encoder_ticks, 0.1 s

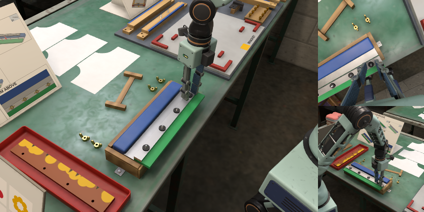R joints 29 34 37 118 -33 38 29, 451 17 906, 0 0 -100, 4 -100 0, 33. Torso joints 386. Base. Camera 12 571 1520, 51 -49 -70, -65 -75 5
2374,2436,2472,3394,1670,2483,2375,33,386,0,0,2048

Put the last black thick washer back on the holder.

2378,2430,2477,3394,1677,2490,2370,34,386,0,0,2048
